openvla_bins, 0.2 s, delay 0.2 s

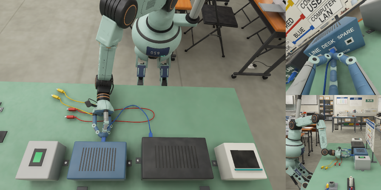R -170 167 669, 10 91 -40, -50 39 77, 1, tips 0 -8 147, 5 4 147, -11 7 148. Base. Camera 713, 6 -53 -85

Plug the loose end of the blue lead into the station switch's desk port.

128 128 128 128 128 128 55 128 125 128 129 128 128 126 129 128 128 128 128
